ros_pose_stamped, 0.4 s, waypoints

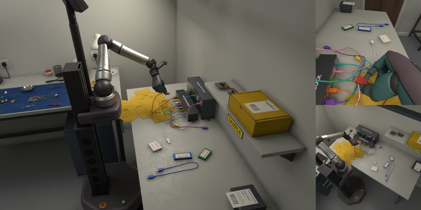R 476 87 1014, 47 -17 -87, -32 -95 0, 5, tips 16 32 125, 16 59 126, 7 45 65, -10 43 58, -22 41 52. Base. Camera 202 -1346 1819, 13 84 -53, 98 -17 -4
pose: {position: {x: 0.4757, y: 0.0874, z: 1.0140}, orientation: {x: 0.953, y: -0.158, z: 0.255, w: 0.044}}
gripper: {position: 0.0052}
thumb: {thumb_x: 0.0159, thumb_y: 0.0316, thumb_z: 0.1246}
index: {index_x: 0.0156, index_y: 0.0590, index_z: 0.1261}
middle: {middle_x: 0.0068, middle_y: 0.0446, middle_z: 0.0649}
ring: {ring_x: -0.0099, ring_y: 0.0426, ring_z: 0.0579}
little: {little_x: -0.0217, little_y: 0.0414, little_z: 0.0521}
base: {forward: 0.0000, left: 0.0000, turn_left: 0.000}

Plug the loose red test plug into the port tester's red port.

pose: {position: {x: 0.5919, y: 0.0999, z: 1.0020}, orientation: {x: 0.966, y: -0.034, z: 0.256, w: 0.013}}
gripper: {position: 0.0000}
thumb: {thumb_x: 0.0170, thumb_y: 0.0447, thumb_z: 0.1206}
index: {index_x: 0.0176, index_y: 0.0460, index_z: 0.1221}
middle: {middle_x: 0.0068, middle_y: 0.0446, middle_z: 0.0640}
ring: {ring_x: -0.0099, ring_y: 0.0426, ring_z: 0.0569}
little: {little_x: -0.0217, little_y: 0.0414, little_z: 0.0511}
base: {forward: 0.0000, left: -0.0001, turn_left: 0.000}
